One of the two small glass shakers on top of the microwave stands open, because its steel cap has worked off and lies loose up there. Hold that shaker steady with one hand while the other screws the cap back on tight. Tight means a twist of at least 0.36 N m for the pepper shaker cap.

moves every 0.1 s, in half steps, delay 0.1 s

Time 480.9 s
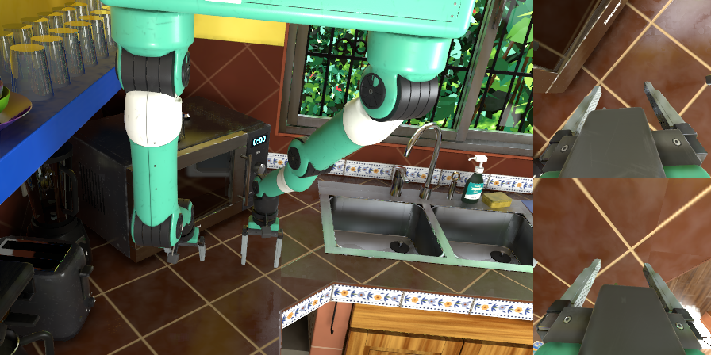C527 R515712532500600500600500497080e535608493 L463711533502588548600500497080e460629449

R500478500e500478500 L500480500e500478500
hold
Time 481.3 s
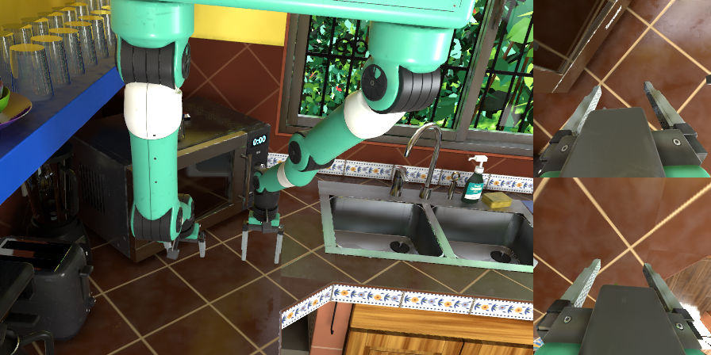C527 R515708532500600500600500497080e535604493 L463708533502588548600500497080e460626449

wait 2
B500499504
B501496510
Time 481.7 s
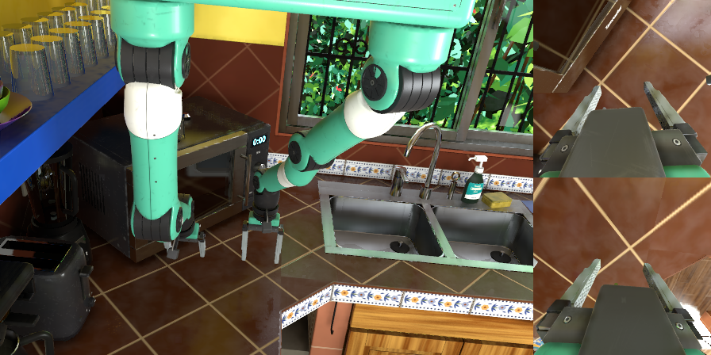C527 R515708532500600500600500497080e535604493 L463708533502588548600500497080e460626449

B502493518
B504490527
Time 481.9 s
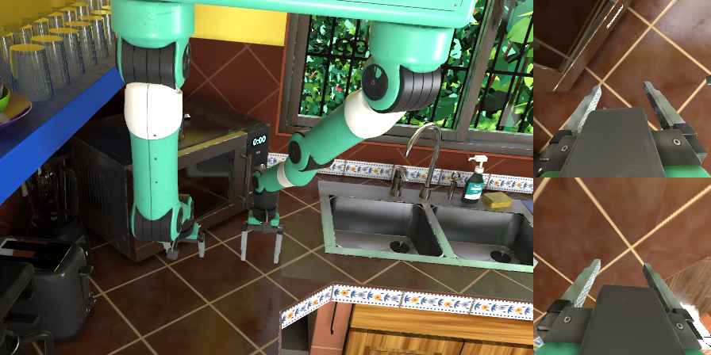C527 R514708532500600500600500498080e535604494 L463708533501588548600500498080e461626449

B505487535
B506484542
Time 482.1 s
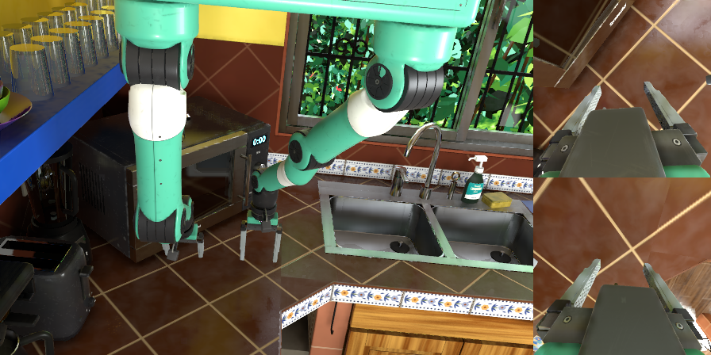C527 R513708532500600500600500502080e536604495 L462708532499588548600500502080e463626447

B506481549
B507479556
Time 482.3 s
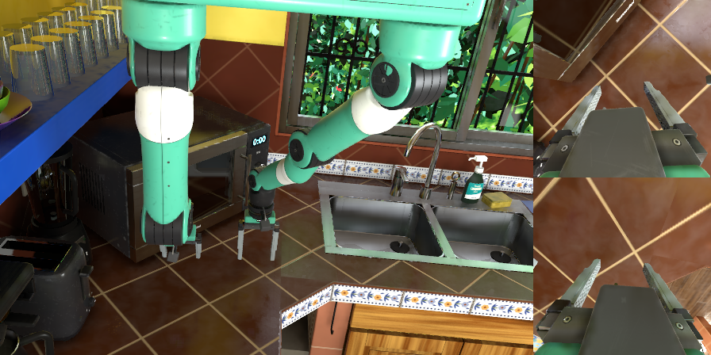C527 R512708534500600500600500508080e536604498 L460708530496588548600500508080e466626446

B508476562
B509475567
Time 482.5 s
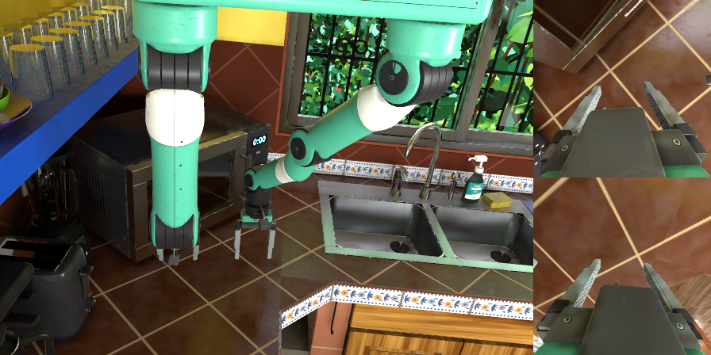C527 R509708535500600500599500516080e536604501 L458708526493588548599500516080e471626443

B510473571
B511472575
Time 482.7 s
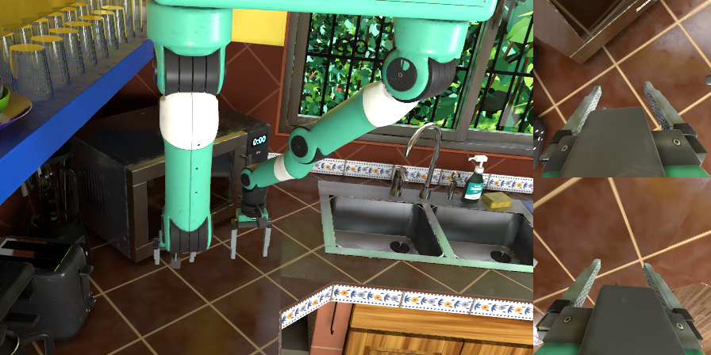C527 R506708536500600500597500526080e536604505 L456708523488588547597500526080e477626441

B511470579
B512469582
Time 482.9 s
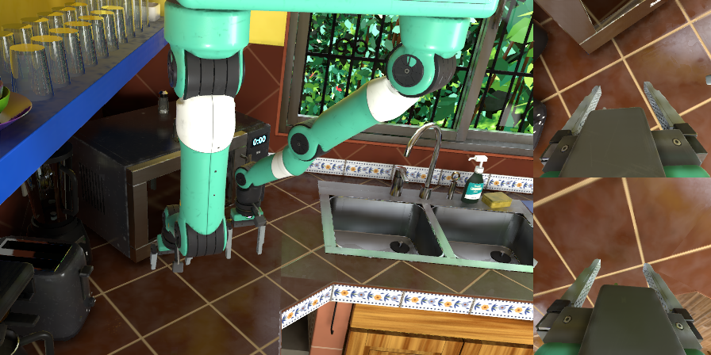C527 R502708537500600500593500536080e536604509 L454708518483588545593500536080e484626440

B512469584
B512469584
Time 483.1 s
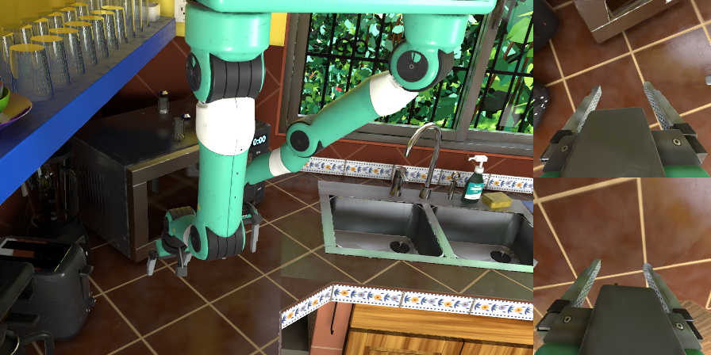C527 R498708537500600500588500547080e535604514 L453708513477588542588500547080e492626439

B512469584
B512469584
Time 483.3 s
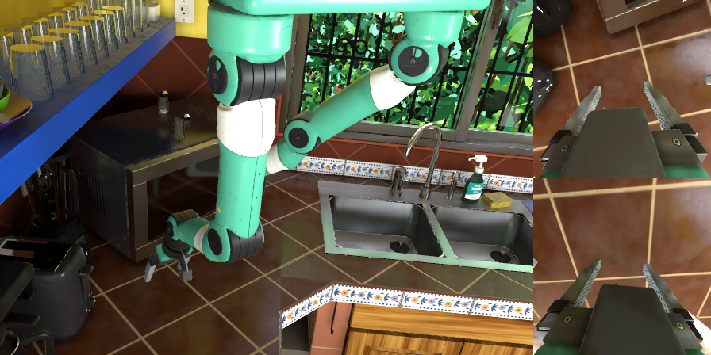C527 R494708537500600500581500558080e533604519 L452707507472588539581500558080e500626439

B512469583
B511470580
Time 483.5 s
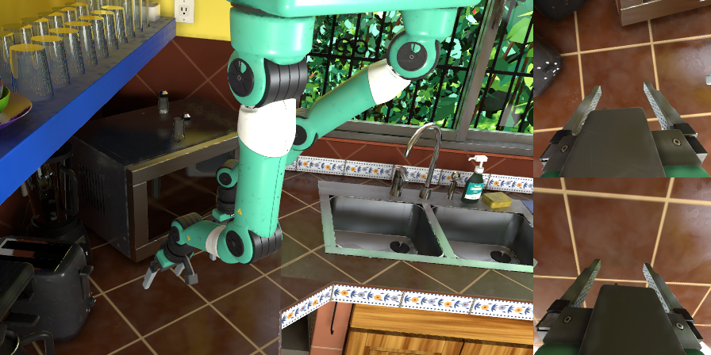C527 R490708537500600500574500568080e531604524 L451708502468588536573500568080e509626440

B511471577
B510473573
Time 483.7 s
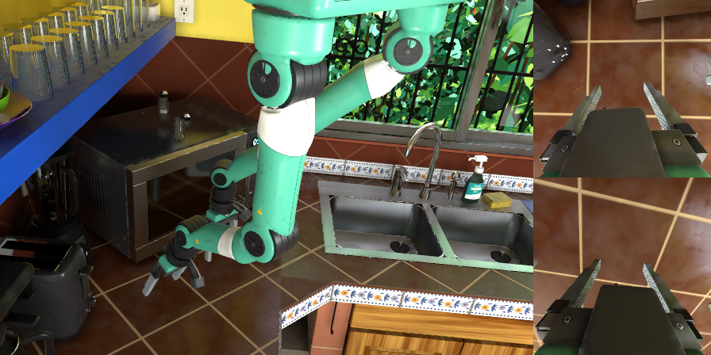C527 R486708536500600500565500576080e528604528 L452708496464588531565500576080e516626442

B509474569
B509476563
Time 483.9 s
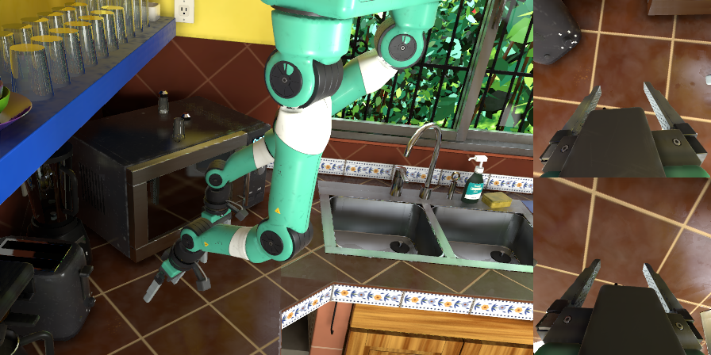C527 R482708535500600500556500583080e525604531 L453708492460588527556500583080e523626444

B508478557
B507481551
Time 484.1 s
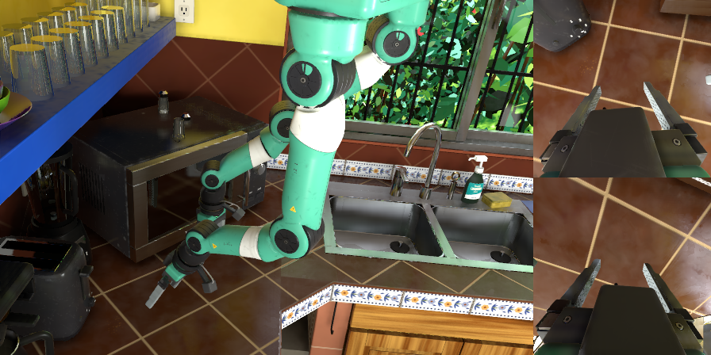C527 R479708533500600500548500588080e522604534 L454708487458588523548500588080e528626447

B506483545
B505486538
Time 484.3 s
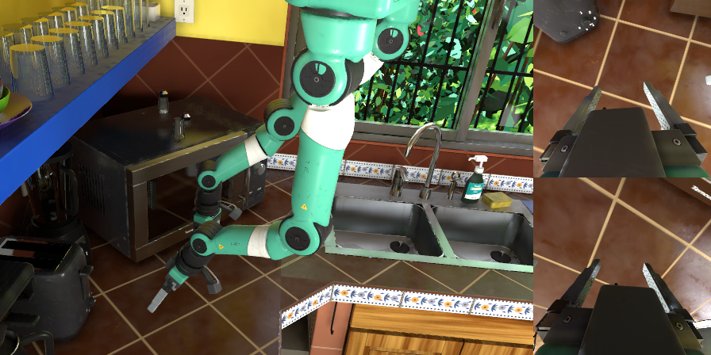C527 R477708532500600500541500591080e520604536 L456708484456588520541500591080e533626450

B503489530
B502492521
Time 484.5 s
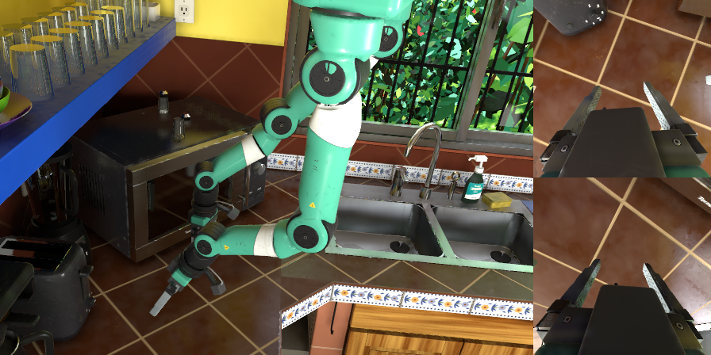C527 R475708531500600500535500594080e518604537 L457708482455588517535500594080e536626452

B501495513
hold
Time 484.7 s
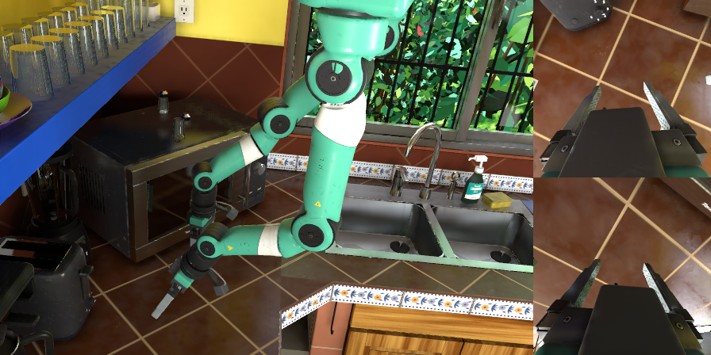C527 R474708530500600500532500595080e517604538 L458708481454588515532500595080e537626454

hold
hold
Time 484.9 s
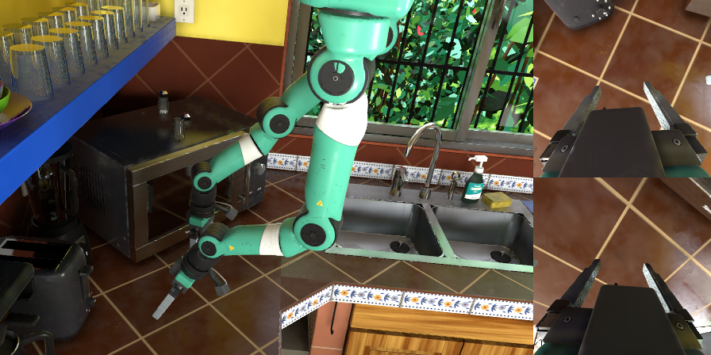C527 R474708529500600500531500595080e516604538 L458708480454588515531500595080e538626454

hold
R486512509502492513500 L495504509499502497500
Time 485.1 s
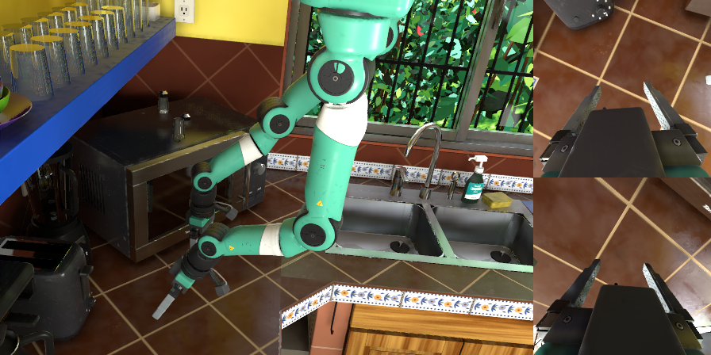C527 R474708529500600500531500595080e516604538 L458708480454588515531500595080e538626454

R473522517506482526500 L490506519497506496500
R459526526512472541500 L484510534497508494500
